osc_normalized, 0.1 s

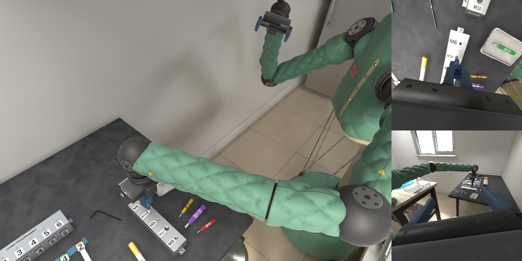R 513 -55 365, 23 97 -7, 95 -21 22, 110. L 876 582 90, 1 0 -100, -56 -83 0, 11. Camera 661 1010 798, 11 -73 -68, -99 -14 -1

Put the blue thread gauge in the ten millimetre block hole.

[0.000, 0.000, 0.000, 0.000, 0.000, 0.000, -1.00, -0.004, -0.001, -0.002, 0.000, 0.000, -0.334, 0.85]
